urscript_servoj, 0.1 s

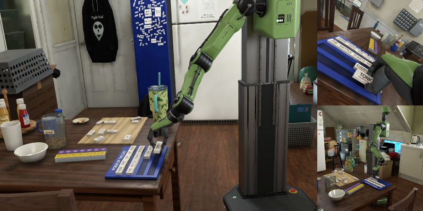R joints -1 42 56 -64 102, 295 -643 50, -1 -10 -99, -26 -96 10, 21, tips 14 28 124, 23 64 125, 6 65 125, -10 43 56. Torso joints 836. Base. Camera 1714 -712 653, -96 6 -28, 8 99 -7
servoj([-0.0200, 0.7295, 0.9697, -1.1156, 1.7881])
rq_move(199)
set_thumb([0.014, 0.028, 0.124])
set_index([0.023, 0.064, 0.125])
set_middle([0.006, 0.065, 0.125])
set_ring([-0.010, 0.043, 0.056])
set_torso([0.836])
set_base([0.000, 0.000, 0.0000])

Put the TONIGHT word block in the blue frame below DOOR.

servoj([-0.0068, 0.7256, 0.9477, -1.1112, 1.7781])
rq_move(238)
set_thumb([0.016, 0.042, 0.121])
set_index([0.022, 0.056, 0.123])
set_middle([0.006, 0.058, 0.122])
set_base([0.000, 0.000, 0.0004])
